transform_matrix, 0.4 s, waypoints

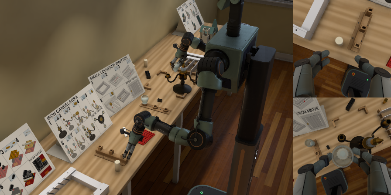R 502 -386 264, 35 -12 -93, -34 -94 -1, 45, tips 0 -31 145, 12 32 147, -12 30 147. L 421 399 128, 31 14 -94, 32 -95 -4, 63, tips 0 41 145, 12 -39 147, -12 -39 146. Base. Camera -362 1670 1424, 39 -74 -54, -88 -47 0
right matrix: 0.876 -0.337 0.346 0.502 -0.316 -0.942 -0.117 -0.386 0.365 -0.007 -0.931 0.264; gripper: 0.045; thumb: 0.000 -0.031 0.145; index: 0.012 0.032 0.147; middle: -0.012 0.030 0.147
left matrix: 0.897 0.317 0.309 0.421 0.287 -0.948 0.140 0.399 0.337 -0.037 -0.941 0.128; gripper: 0.063; thumb: 0.000 0.041 0.145; index: 0.012 -0.039 0.147; middle: -0.012 -0.039 0.146
base: 0.000 0.000 0.000

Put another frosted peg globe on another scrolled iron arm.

right matrix: 0.881 -0.323 0.347 0.547 -0.303 -0.946 -0.113 -0.399 0.364 -0.006 -0.931 0.242; gripper: 0.030; thumb: 0.000 -0.018 0.143; index: 0.012 0.021 0.144; middle: -0.012 0.021 0.145
left matrix: 0.897 0.317 0.309 0.421 0.287 -0.948 0.139 0.399 0.337 -0.036 -0.941 0.128; middle: -0.012 -0.040 0.146
base: 0.000 0.000 0.001
